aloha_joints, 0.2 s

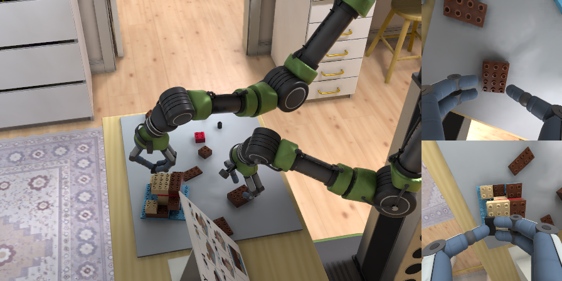R joints -20 34 75 -22 -75 -148, 695 -40 140, 0 0 -100, -97 23 0, 6, tips 0 -12 128, 12 11 130, -12 12 130. L joints -25 0 109 25 -77 142, 455 0 51, 0 0 -100, 43 -90 0, 40, tips 0 30 130, 12 -28 131, -12 -28 131. Torso joints 692. Base. Camera 733 989 1200, -14 -72 -68, -98 18 0
[-0.433, 0.008, 1.895, 0.432, -1.352, 2.472, 0.32, 0.000, 0.030, 0.130, 0.012, -0.028, 0.131, -0.012, -0.028, 0.131, -0.349, 0.598, 1.315, -0.377, -1.317, -2.577, 0.05, 0.000, -0.012, 0.128, 0.012, 0.011, 0.130, -0.012, 0.012, 0.130, 0.692, 0.000, 0.000, 0.000]

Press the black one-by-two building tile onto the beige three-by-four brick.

[-0.433, 0.008, 1.896, 0.432, -1.352, 2.473, 0.32, 0.000, 0.030, 0.130, 0.012, -0.029, 0.131, -0.012, -0.029, 0.131, -0.357, 0.592, 1.254, -0.391, -1.258, -2.538, 0.00, 0.000, -0.009, 0.127, 0.012, 0.010, 0.129, -0.012, 0.010, 0.129, 0.692, 0.000, 0.000, 0.000]
